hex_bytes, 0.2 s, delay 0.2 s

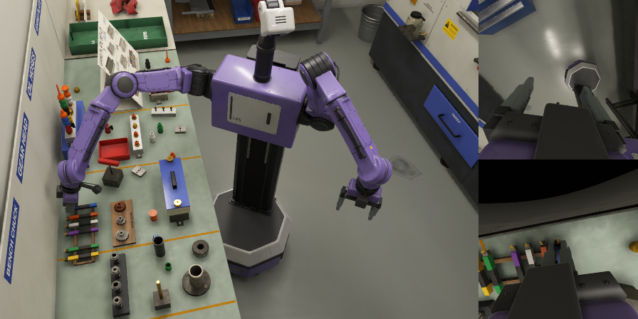R -545 1310 841, -25 97 -6, -23 0 97, 11. L 438 1106 735, 0 100 0, -95 0 32, 94. Base. Camera 1351, 4 76 64, 100 -6 0

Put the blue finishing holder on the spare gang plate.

8317EC6509087ED3F4FEB800800800800800800000800800800
